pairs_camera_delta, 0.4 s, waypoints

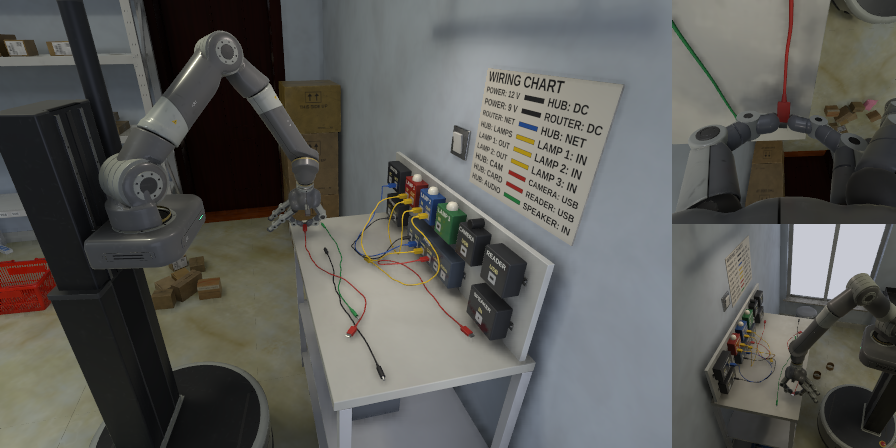R -118 3 1391, -6 74 67, -99 3 -13, 9, tips 0 -18 158, 30 126 156, 0 15 160, -30 124 157. Camera 671, -1 -89 -45

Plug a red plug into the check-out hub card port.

position x=-2 y=+15 z=+24 rotation rx=-1.6 ry=-1.5 rz=-1.2 grip=-9 thumb thumb_x=+0 thumb_y=+7 thumb_z=-4 index index_x=+0 index_y=+0 index_z=+0 middle middle_x=+0 middle_y=-10 middle_z=-5 ring ring_x=+0 ring_y=+0 ring_z=+0
